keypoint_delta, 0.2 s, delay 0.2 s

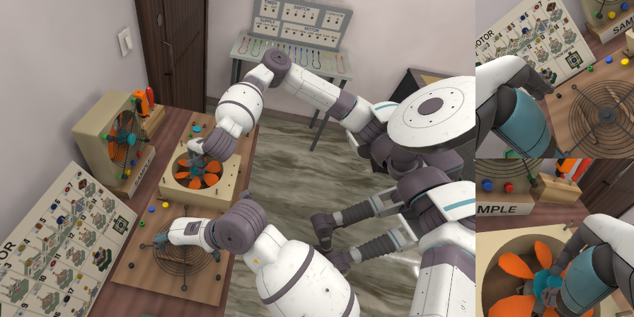R -71 767 630, 0 100 2, -50 -2 87, 10, tips 24 37 153, 24 78 155, 9 56 79. L -52 680 274, 0 100 0, 98 0 -18, 119, tips 22 14 152, 30 -130 154, 6 -130 154. Base. Camera 1697, 8 74 66, 99 -11 0

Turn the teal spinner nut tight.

R501499500505501492495501509t499492500i499509500m500499504 L500500500 B500500500
